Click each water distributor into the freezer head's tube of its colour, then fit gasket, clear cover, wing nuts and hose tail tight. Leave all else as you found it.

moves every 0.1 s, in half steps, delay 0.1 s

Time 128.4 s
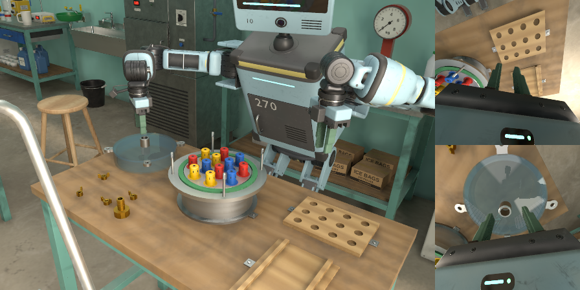C525 R427637571500600500460500592060e428589648 L569610477500600500541500409025e643576485

L581494432500462500500
L578496435500462500500
L570496441498462499500
L553496454499460497500
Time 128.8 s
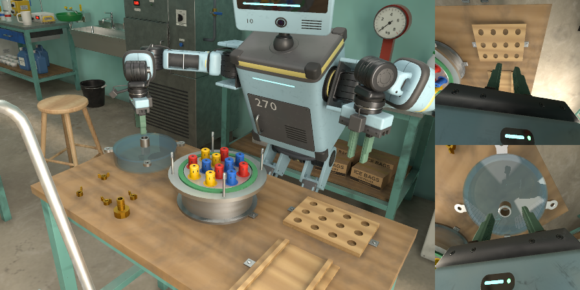C525 R427637571500600500460500592060e428589648 L586609463499600500565501424025e654581490

L535498469501464498500
L518500485500478500500
hold
hold
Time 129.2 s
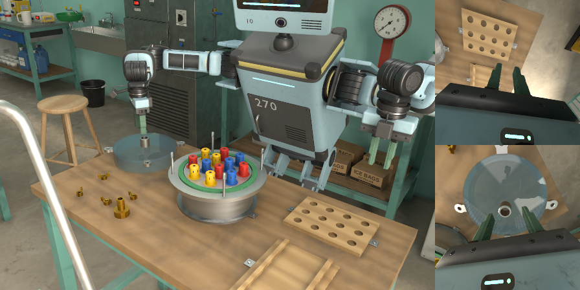C525 R427637571500600500460500592060e428589648 L595608456500600500581500442025e657582492

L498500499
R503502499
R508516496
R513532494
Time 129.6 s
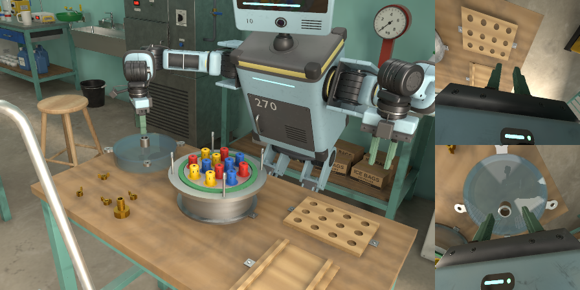C525 R427637571500600500460500592060e428589648 L595608456500600500581500442025e657582492

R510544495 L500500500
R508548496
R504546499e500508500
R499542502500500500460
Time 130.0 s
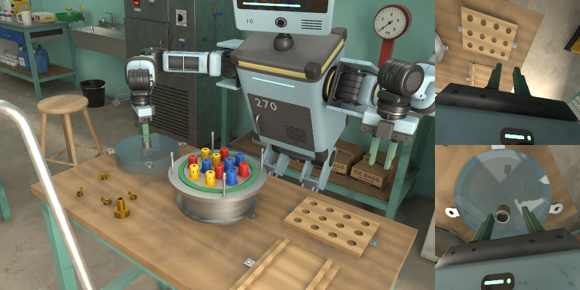C525 R430645570500600500460500592060e428592647 L595608456500600500581500442025e657582492

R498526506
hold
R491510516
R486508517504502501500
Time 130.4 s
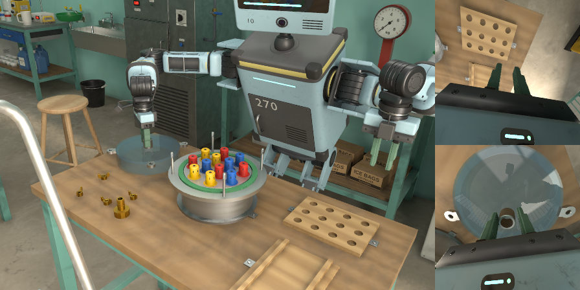C525 R432650568501600498460502591034e428593646 L596609455499600500581501442025e657582492

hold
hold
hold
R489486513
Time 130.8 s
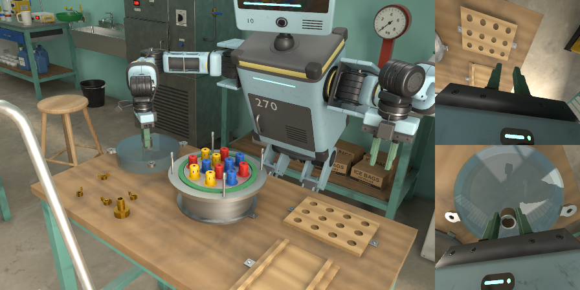C525 R431650569500600499460501592034e428593646 L595608455499600500581500442025e657582492

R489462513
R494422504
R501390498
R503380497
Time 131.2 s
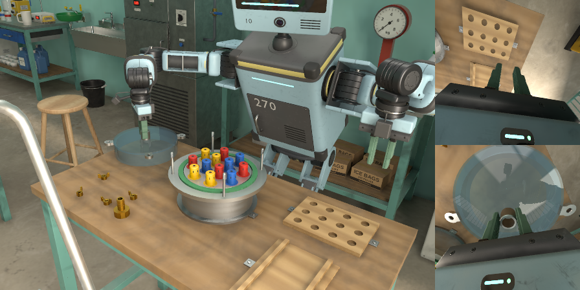C525 R429640571500600500461500592033e428591647 L594608456500600500581500442025e657582492

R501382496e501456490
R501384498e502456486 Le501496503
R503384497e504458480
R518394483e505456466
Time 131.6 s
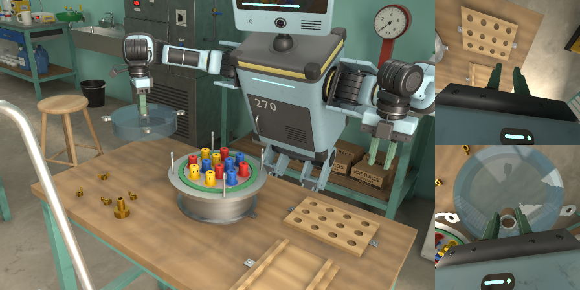C525 R429616570500600500461500592033e428582645 L595608455500600500581500442025e657582492

R537410464e508446454
R556440443500502500500e513438445
R569470430e516446438
R575490423500502500500e517462428
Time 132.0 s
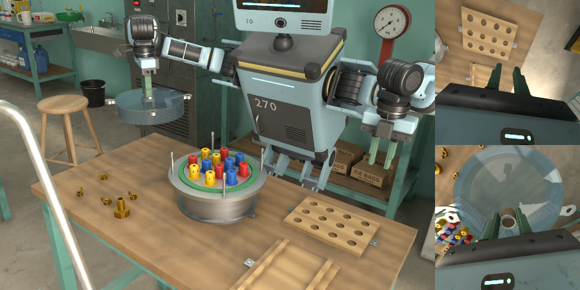C525 R438601561500600500462500592033e430571635 L595608456500600500581500442025e657581492

R576494422500502500500e520474420
R576494422500502500500e522482419
R578494422500502500500e528484414
R578496422500504500500e534484414
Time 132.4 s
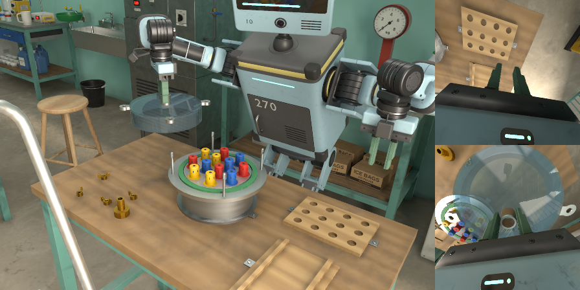C525 R455600545500600500464500593033e434565618 L595608455500600500581500442025e657581492

R578496422e542480417
R577494424498502499500e545486418
R577492424498502499500e551488420
R575494423500502500500e557492422
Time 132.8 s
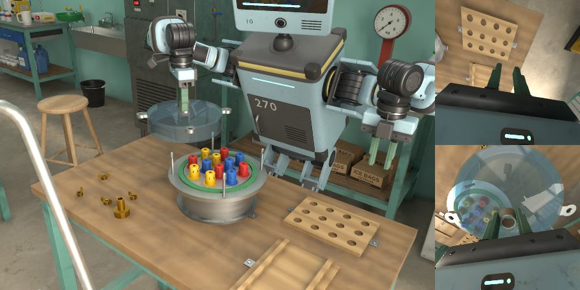C525 R471600528500600500466500594033e443562600 L595608455500600500581500442025e657581492

R575494423500502500500e566490420
R577496424500502500500e570496426
R575496425500502500500e578496429
R568496432500502500500e577500439
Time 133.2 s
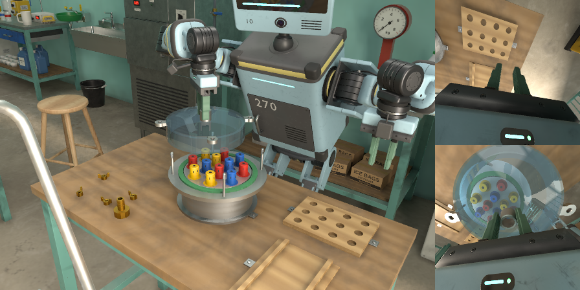C525 R488600511500600500468500595033e457560582 L595608455500600500581500442025e657581492

R556494443498502499500e569500451
R538498462e546506469
R519502481e525504483
R506502494e511500493
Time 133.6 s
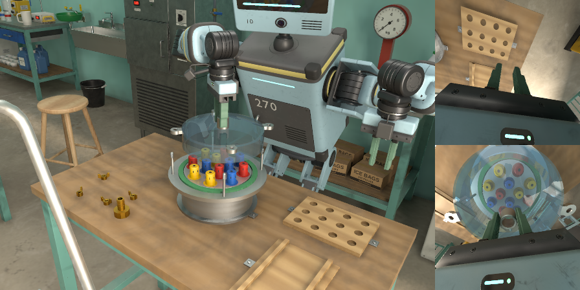C525 R499601500500600500469500595033e471561571 L595608455500600500581500442025e657581492

hold
hold
hold
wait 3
R499492502
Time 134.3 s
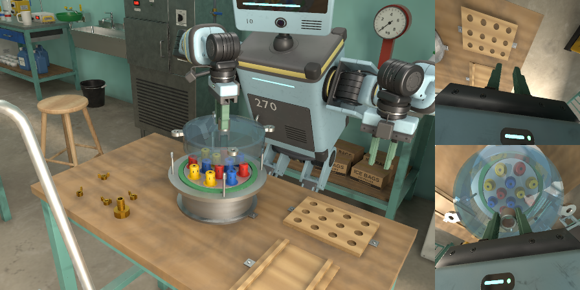C525 R499602499500600500469500595033e472561570 L595608455500600500581500442025e657581492

hold
hold
hold
R487504508500504500500
R476518515500506500500
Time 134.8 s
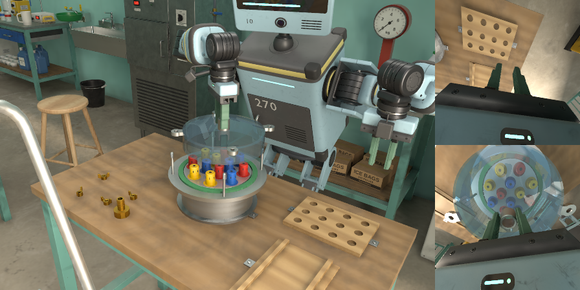C525 R499601500500600500469500595033e472561570 L595608455500600500581500442025e657581492

R477536513
R489550507503502499500
R497550503
R502536501
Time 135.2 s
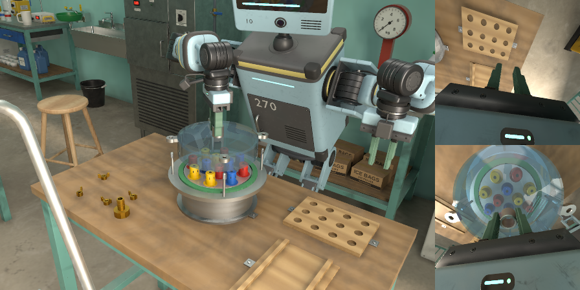C525 R495610502500600500472500596033e466565572 L595608456500600500581500442025e657581492

R502516501
hold
hold
hold
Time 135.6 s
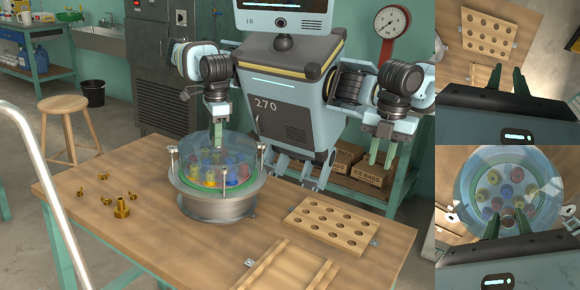C525 R495616502500600501472500596033e465568572 L595608455500600500581500442025e657581492

hold
R502500501498500499500
R502506501
R501510503
R499510502
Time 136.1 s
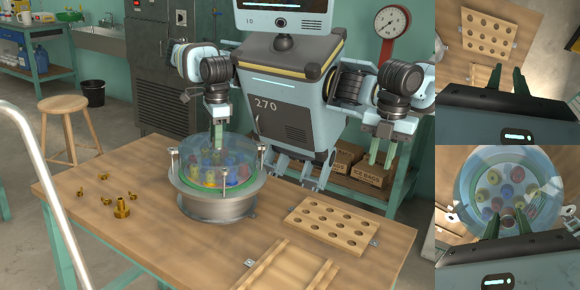C525 R495617502500600500472500596033e465569572 L595608455500600500581500442025e657581492

R500510500
R500512500
R502512501
R501512503
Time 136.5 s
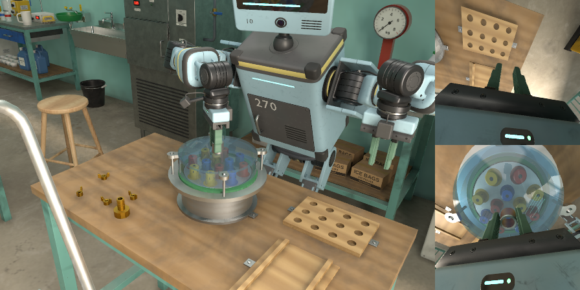C525 R495621502500600500472500596033e464570572 L595608455500600500581500442025e657581492

R501506503
hold
hold
R500502500500498500517
hold
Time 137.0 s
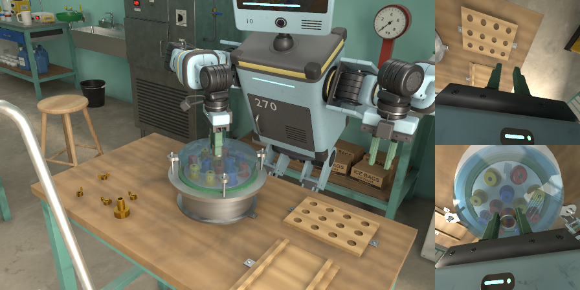C525 R495623502500600500472500596033e464571572 L595608455500600500581500442025e657581492

hold
R500502500
hold
hold
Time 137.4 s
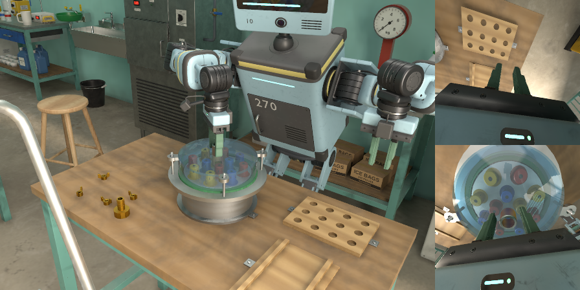C525 R495623502500600500472500596050e464572572 L595608456500600500581500442025e657581492

hold
R500478500
R500456500
R502450501
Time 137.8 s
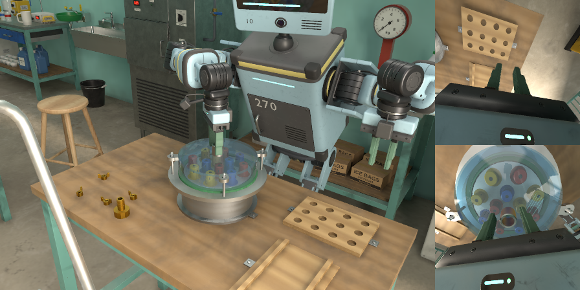C525 R495620502500600500472500596050e464571572 L595608456500600500581500442025e657581492

R502460501
R500474500
hold
hold
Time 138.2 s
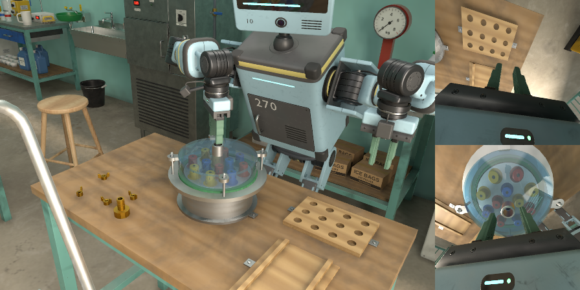C525 R495613502500600500472500596050e466567572 L595608456500600500581500442025e657581492

hold
hold
hold
R500502500
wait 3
B502498500
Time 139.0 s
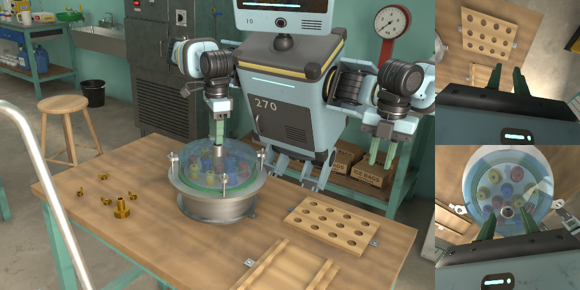C525 R495613502500600500471500596050e466567572 L595608456500600500581500442025e657581492

B506493500
B513486500
B519479500
B524473500
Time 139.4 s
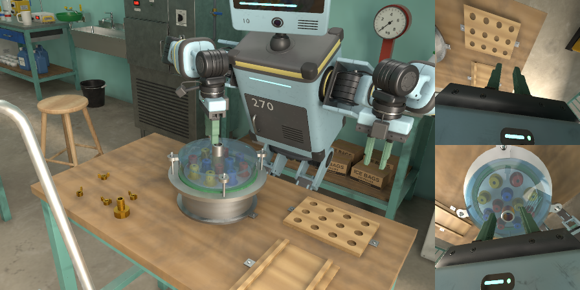C525 R490613501500600500471500596050e462567572 L590608455499600500581500442025e653581492

B528469501
B530467501
B529467501
B527469500
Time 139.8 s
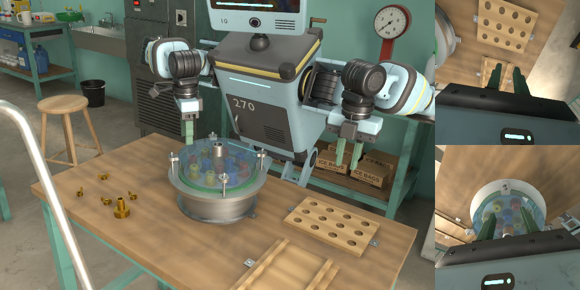C525 R472613500500600500471500596050e445567570 L572608454500600500582500442025e637581491

B524474500
B519479500
B513486500
B506493500
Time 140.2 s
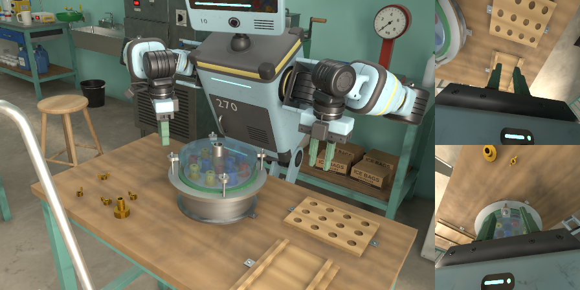C525 R457613499501600500471500596050e429567569 L557608453500600500582500442025e621581490

hold
R506498500
hold
hold
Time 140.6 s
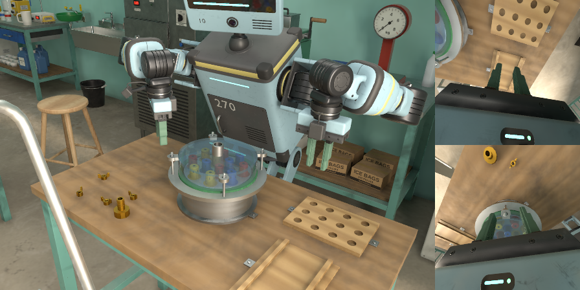C525 R457613499500600500471500596050e427567569 L556608453500600500582500442025e618581490

hold
hold
hold
R480500502500500500493 L505484497
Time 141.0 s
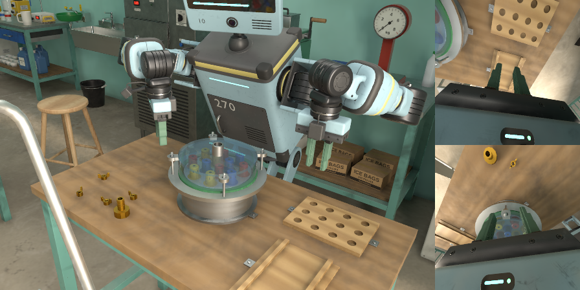C525 R456613499500600500471500596050e427567569 L556608453500600500582500442025e619581490

R454500504 L513470494
R426502508 L533468483
R408506510 L553480473500498500500
R400516512 L560500469500484500500
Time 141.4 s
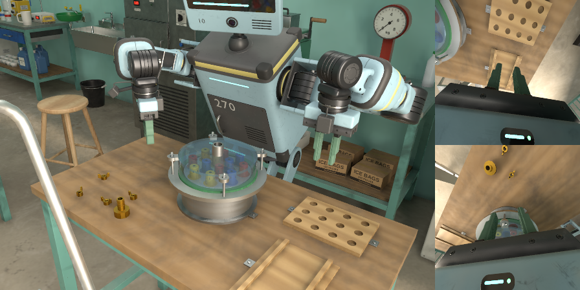C525 R445613500500600500471500596043e423568572 L561603450499600500582500442025e619580490

R400526512 L555518474500468500500
R400536510 L535528484501462498500
R402546510 L515528492501464498500
R405550509 L503518497500478500500
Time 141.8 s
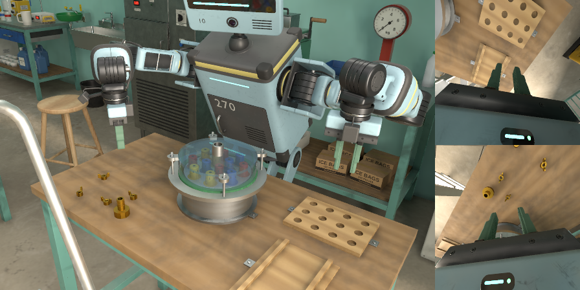C525 R423620502501600500471500596043e414572577 L571607446500600500592500462025e623583493

R406552510 L500506500500492500500
R408552510499500502500 L500500500
R408554510
R411554509 L500500500
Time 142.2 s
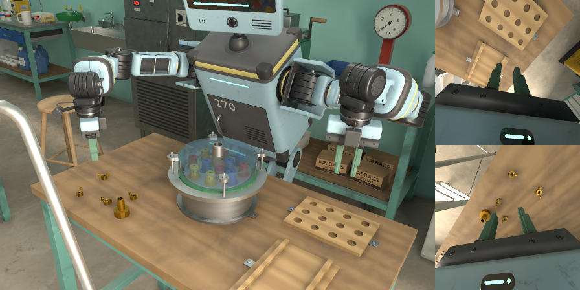C525 R403631504500600500471500596043e409579580 L571608446500600500595500468025e624584493

R417554509
R437558505
R461562504
R483556501
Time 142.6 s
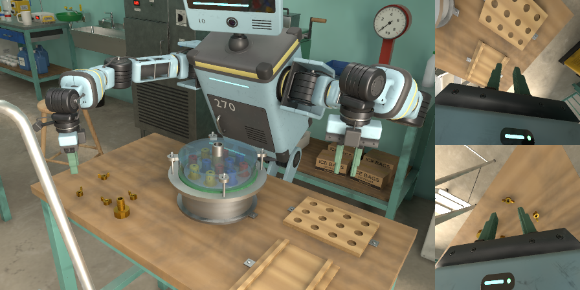C525 R387643506501600500471500596043e409587579 L571608446500600500595500468025e624584493

R494542500
R500524500
hold
hold
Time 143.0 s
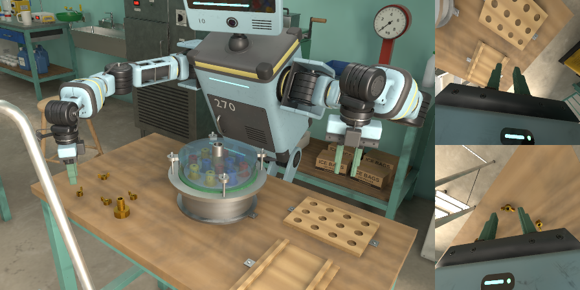C525 R386651506500600500471500596043e409592579 L571608446500600500595500468025e624584493

hold
hold
R500500500500470500500
R500500500500438500500
R500500500500426500500
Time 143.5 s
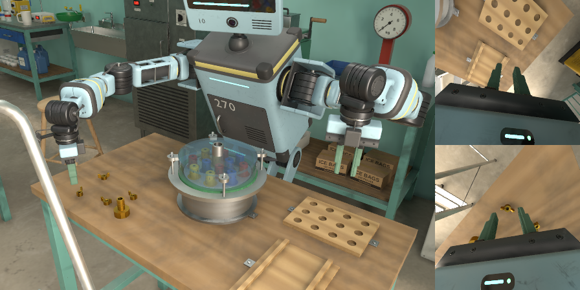C525 R386651506500600500457500590043e409592579 L571608446500600500595500468025e624584493

R500500500500430500489
R504508499500450500500
R508516501500472500500
R508522502500480500500
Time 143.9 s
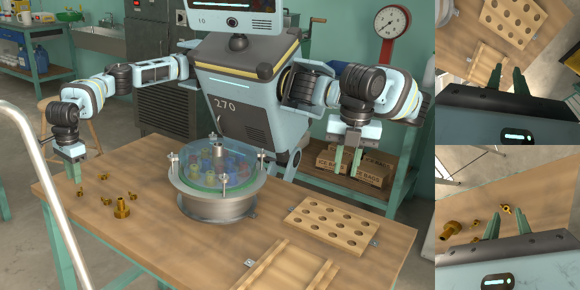C525 R387652506500600500423500564032e409592579 L571608446500600500595500468025e624584493

R508526502499480502500
R506536500
R504542501500496500500
R502542501
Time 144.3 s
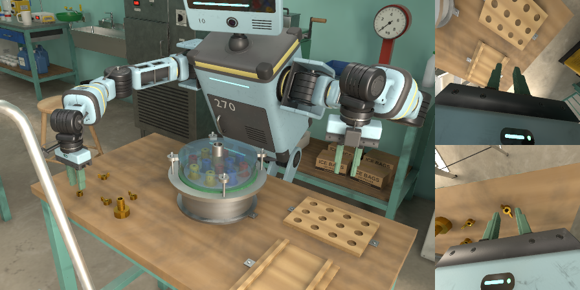C525 R388659506500600500417500555032e408595580 L571608446500600500595500468025e624584493

R500534500
R500520500
hold
hold
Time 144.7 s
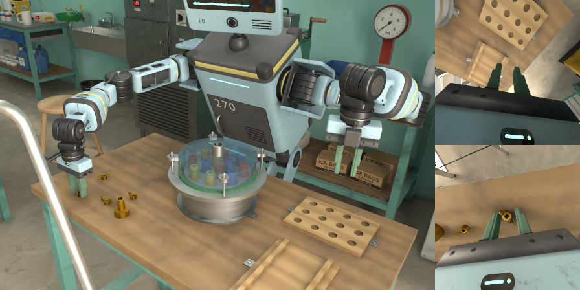C525 R388665506500600500416500555032e409599579 L571608446500600500595500468025e624584493

R500500500500500500475
R500500500
hold
hold
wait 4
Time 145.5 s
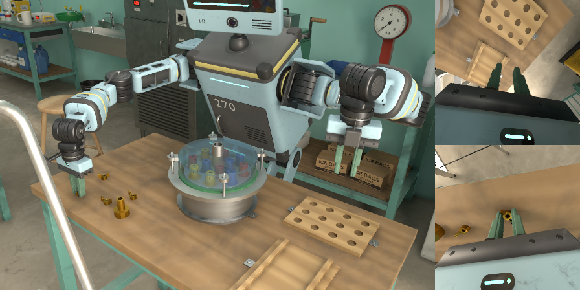C525 R388665506500600500416500555017e409599579 L571608446500600500595500468025e624584493

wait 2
R502478501
R506454502500502500500e491468508 L497500501500498500519
R522430505500506500500 L480500510500492500500
R542422512502510501500 L456502519500486500500
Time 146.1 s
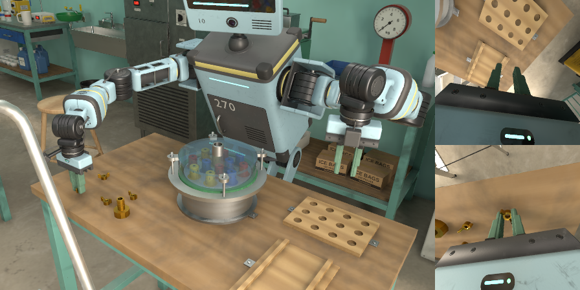C525 R389660506500600500417500555017e408596580 L571608446500600500595500468032e624584493

R561422518501514498500 L428502529500484500500
R575428520501514498500 L408502537500484500500e461478477
R581430522501514498500 L398504543500484500500
R581430522501514498500 L395504544500482500500
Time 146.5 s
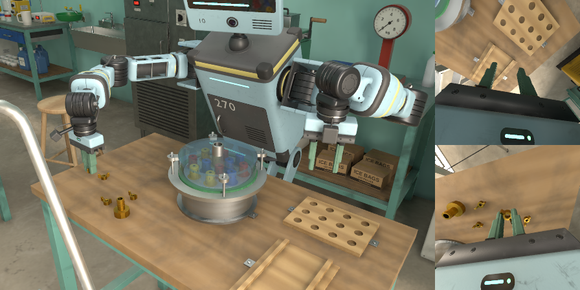C525 R401644510499600500422500563017e404586587 L556609451500600500598500479044e618581489

R581430522501514498500 L395504544502482501500
R584432521500514500500 L395502544502484501500
R584432521502514501500e508454502 L395504544500484500500
R584432521501514498500e513454498 L393504543500482500500
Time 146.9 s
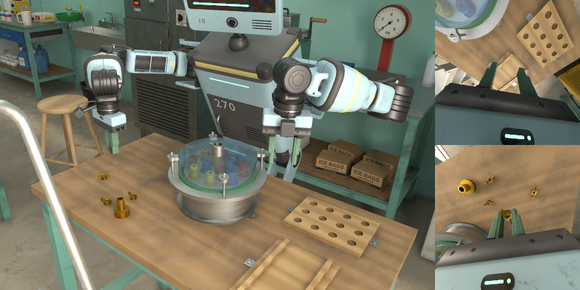C525 R418629515499600500429500570017e403577590 L534609461500600500600500492044e605577483

R587440522501514498500e516456495 L395504544502482501500
R593450526501514498500 L395504544501484503500e412474486
R598464528500514500500 L395504544499484502500
R603478527500514500500 L395502544500482500500
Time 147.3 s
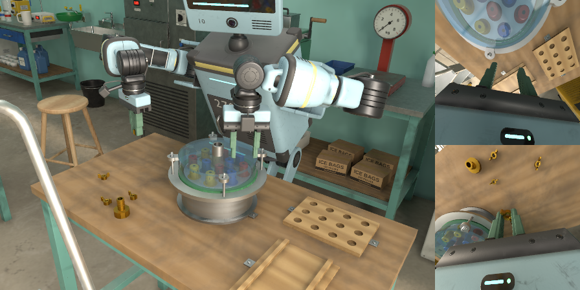C525 R437616520500600500437500578017e406568589 L511610470500600500600500504044e586572478

R605490528501514498500 L395504544500482500500
R605496528501514498500 L394504541500484500500
R605500528501514498500 L394504541499484502500
R605500528500514500500e541472469 L395504544499484502500
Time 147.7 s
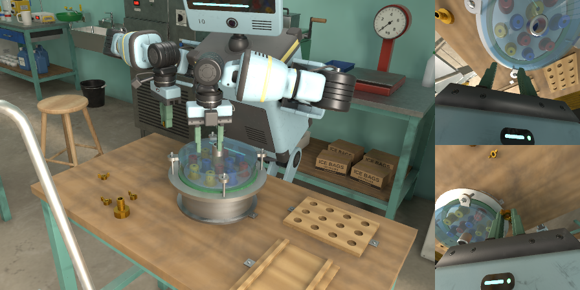C525 R460613526500600500445500584017e411563585 L488611479501600500598499517044e564568478

R604500529500514500500 L397504544499484502500
R600502528501514498500 L395504544500484500500
R585504523501514498500 L395506544500484500500
R564506517500514500500 L393504543499482502500
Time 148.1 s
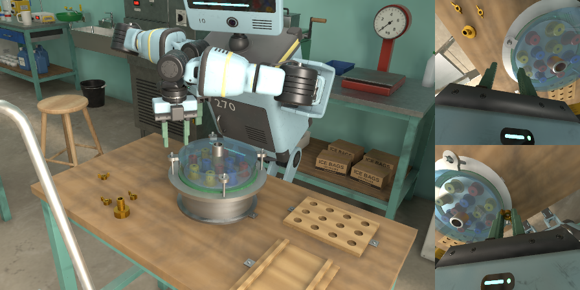C525 R482613532500600500454500589017e421558578 L465612489501600500596499529044e542567484

R541514511500514500500 L396502542499482502500
R521520507501512498500 L399504541500484500500
R508514502 L413510535500484500500
R500506500500502500500 L432520528499484502500
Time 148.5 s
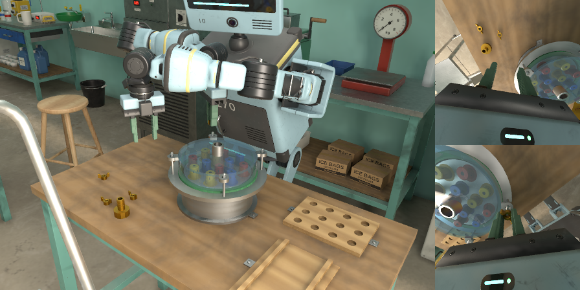C525 R492616535500600500464500593017e426557574 L443613498501600500591499542044e519568497

L460542514499484502500
L482566505499484502500
L494592500500490500500
L498606499
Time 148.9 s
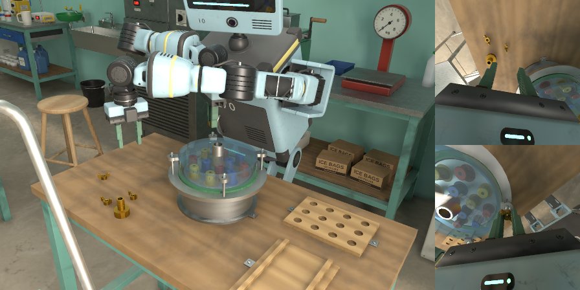C525 R492617535500600500465500593017e426557574 L433622502500600500585500552044e510573504

L500610500
L503602499
L502580501
L500554500
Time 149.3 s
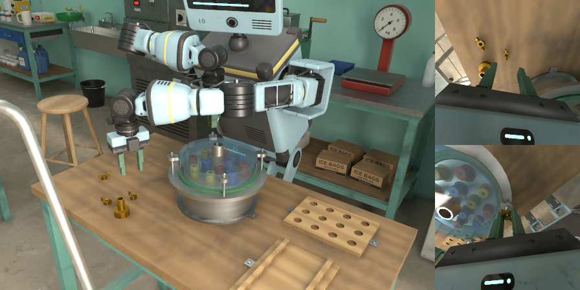C525 R492617535500600500464500593017e426557574 L433644502500600500585499553044e510585502

L500526500
hold
hold
L500500500
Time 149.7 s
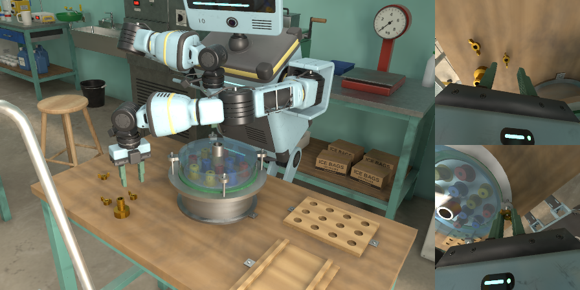C525 R492617535500600500464500593017e426557574 L433652502500600500585500553044e510589501

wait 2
L496518501500500500489
L494536500
L494546500
L496546501
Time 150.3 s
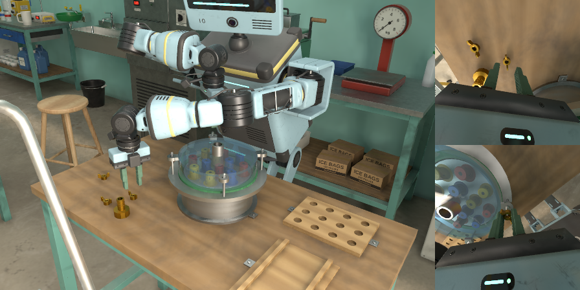C525 R492617535500600500464500593017e426557574 L432656502500600500585500553033e509591502

L498542499
L500534500
L500520500
hold
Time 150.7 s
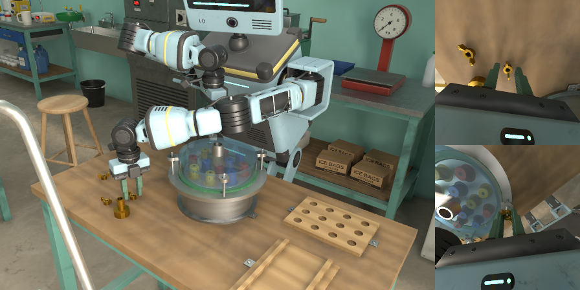C525 R492617535500600500464500593017e426557574 L431664502500600500585500553033e508596504

L500500500
L500500500500500500474
L500500500
hold
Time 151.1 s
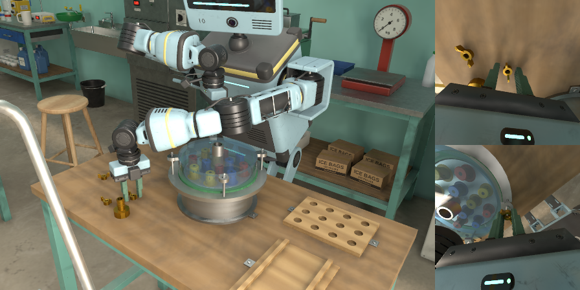C525 R492617535500600500464500593017e426557574 L431665502500600500585500553029e508597504

hold
hold
hold
L500478500
L500452500
